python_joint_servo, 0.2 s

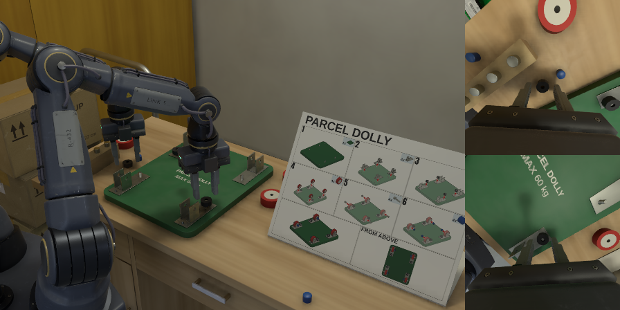R joints -62 53 -87 103 37 68 87, 434 -203 819, 0 0 -100, 87 -49 0, 36. L joints -1 37 22 94 -35 64 -87, 480 111 783, 0 0 -100, 81 -59 0, 46. Torso joints 337. Base. Camera -411 -912 1550, 70 52 -50, 59 -81 -2
right.servo_j([-1.074, 0.923, -1.514, 1.802, 0.645, 1.186, 1.524])
right.gripper.move(0.036)
left.servo_j([-0.026, 0.641, 0.379, 1.636, -0.617, 1.118, -1.515])
left.gripper.move(0.046)
torso.move(0.337)
base.move(0.000, 0.000, 0.000)

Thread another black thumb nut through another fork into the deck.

left.servo_j([-0.022, 0.657, 0.370, 1.647, -0.629, 1.092, -1.508])
